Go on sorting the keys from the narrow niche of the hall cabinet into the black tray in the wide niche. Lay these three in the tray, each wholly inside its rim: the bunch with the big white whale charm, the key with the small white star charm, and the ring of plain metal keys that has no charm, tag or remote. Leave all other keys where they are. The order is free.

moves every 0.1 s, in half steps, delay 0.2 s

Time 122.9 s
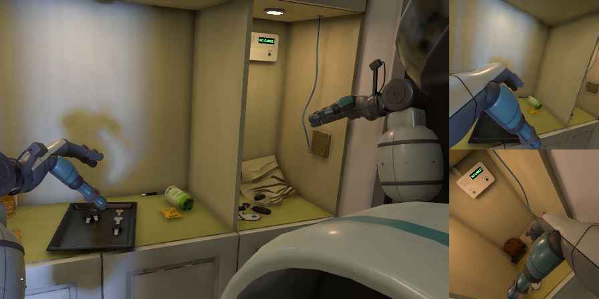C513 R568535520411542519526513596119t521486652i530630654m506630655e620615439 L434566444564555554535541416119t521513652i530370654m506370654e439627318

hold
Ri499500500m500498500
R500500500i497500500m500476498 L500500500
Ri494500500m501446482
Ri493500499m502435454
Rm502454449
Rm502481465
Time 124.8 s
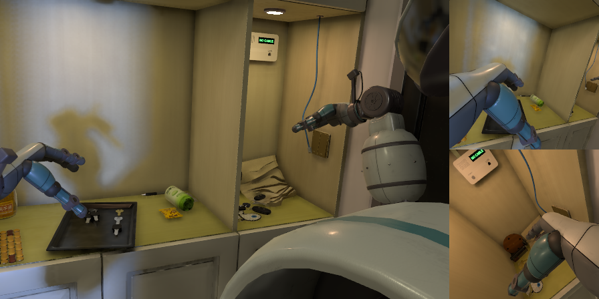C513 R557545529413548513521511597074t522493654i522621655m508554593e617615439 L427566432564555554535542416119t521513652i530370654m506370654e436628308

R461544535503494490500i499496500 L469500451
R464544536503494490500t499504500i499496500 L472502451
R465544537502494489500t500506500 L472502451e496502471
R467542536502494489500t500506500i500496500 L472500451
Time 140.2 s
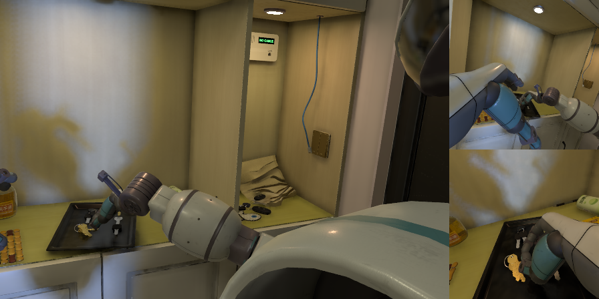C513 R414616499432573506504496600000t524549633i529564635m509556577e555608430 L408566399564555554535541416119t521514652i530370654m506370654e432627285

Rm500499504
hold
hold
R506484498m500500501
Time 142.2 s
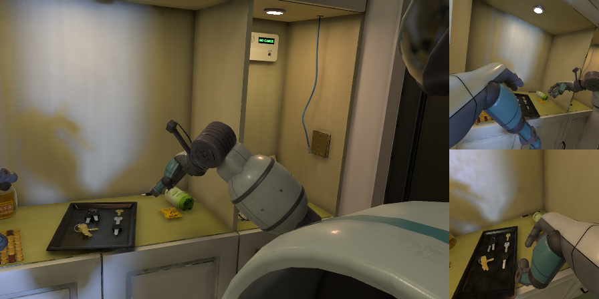C513 R460585486435576502509506599018t524532634i525585635m509554593e584611440 L408566399564555554535541416119t521514652i530370654m506370654e432627285

hold
hold
Re485516486
Re469530471
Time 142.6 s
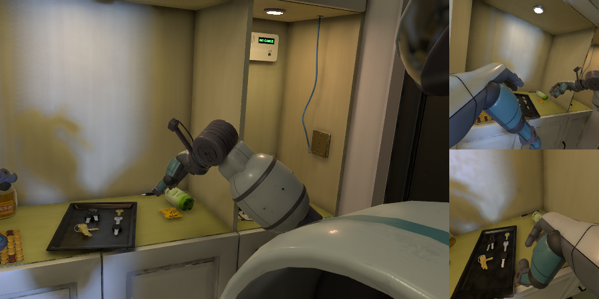C513 R460585486436576501509507599018t524531634i525585635m509554593e584611440 L408566399564555554535541416119t521514652i530370654m506370654e432627285

Re460538462
Re460534462
Re469526471
hold
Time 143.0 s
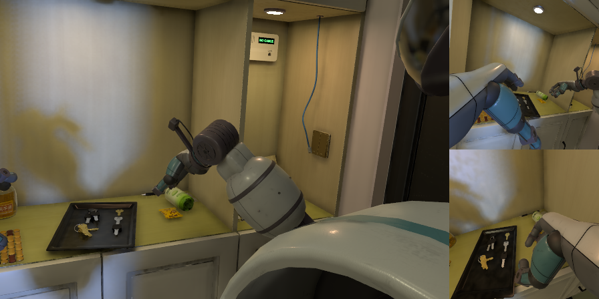C513 R460585486435576500509507599018t524531634i525585635m509554593e579616435 L408566399564555554535541416119t521514652i530370654m506370654e432627285

hold
hold
R520498498498500501500
R544496493496498505500
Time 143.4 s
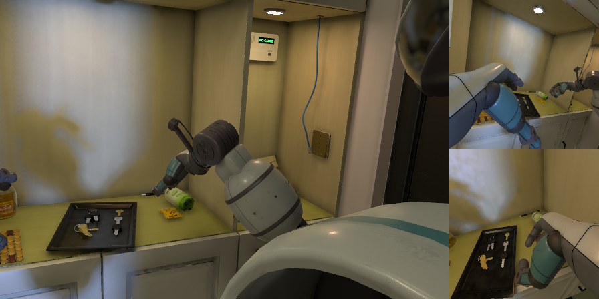C513 R460585486436576501509507599018t524531634i525585635m509554593e575619431 L408566399564555554535541416119t521514652i530370654m506370654e432627285

R575494491493498507500
R596492490491498509500 L503498500
R608492489493498510500
R609496490493498510500e584530486
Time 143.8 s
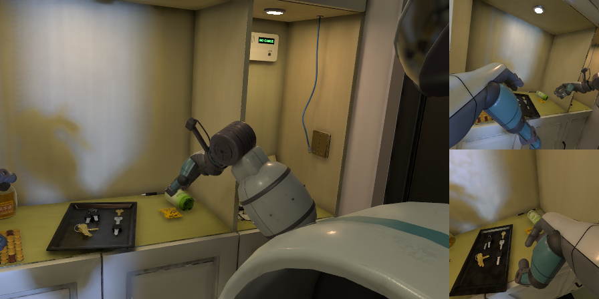C513 R472584484433574498508511599018t524531634i525585635m509554593e581622431 L408566399564555554535541416119t521514652i530370654m506370654e432627285

R611498494491496509500
R612498498491496509500
R611502506491496509500
R609502518493498507500
